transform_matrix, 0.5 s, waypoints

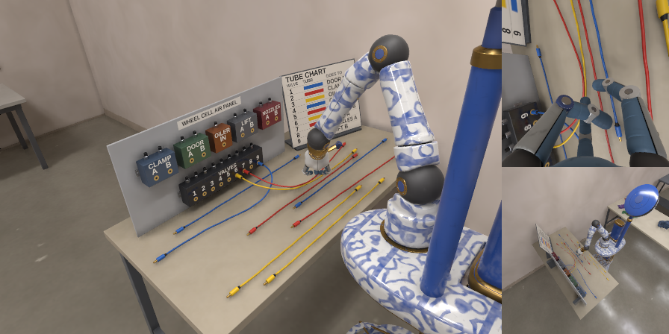R 487 -136 101, 37 -45 -81, -52 62 -58, 31, tips 0 28 102, 18 10 146, -18 10 147. Base. Camera -201 795 814, 65 -57 -51, -69 -71 -9
matrix: -0.766 -0.525 0.371 0.487 -0.642 0.623 -0.446 -0.136 0.003 -0.580 -0.815 0.101; gripper: 0.031; thumb: 0.000 0.028 0.102; index: 0.018 0.010 0.146; middle: -0.018 0.010 0.147
base: 0.000 0.000 0.000

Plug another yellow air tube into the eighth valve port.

matrix: -0.994 -0.085 0.075 0.381 -0.113 0.750 -0.652 -0.167 -0.001 -0.656 -0.755 0.078
